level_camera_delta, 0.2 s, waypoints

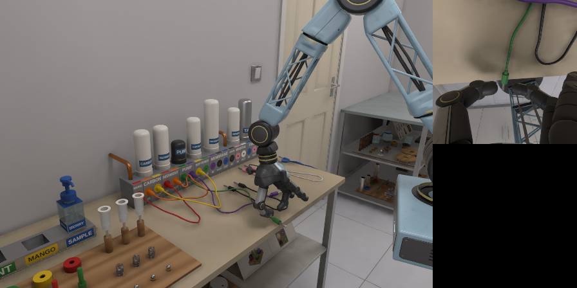R 199 575 969, 17 98 -13, 77 -5 64, 25, tips 0 -26 158, 30 123 159, 0 23 160, -30 123 159. Base. Camera 1415, 0 33 95, 100 0 0

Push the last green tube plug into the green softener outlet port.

R501518502500502500499i500502498m500500500r500502498 B500500500
